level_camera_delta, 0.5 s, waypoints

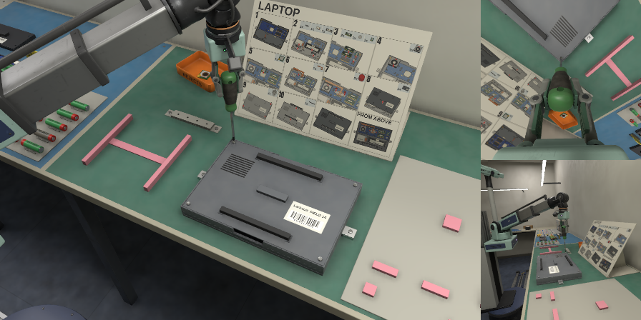R -60 613 772, 0 100 0, -96 0 -27, 31. Base. Camera 820, -4 74 67, 100 6 0

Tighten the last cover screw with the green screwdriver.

R501504501500378500491 B500499500
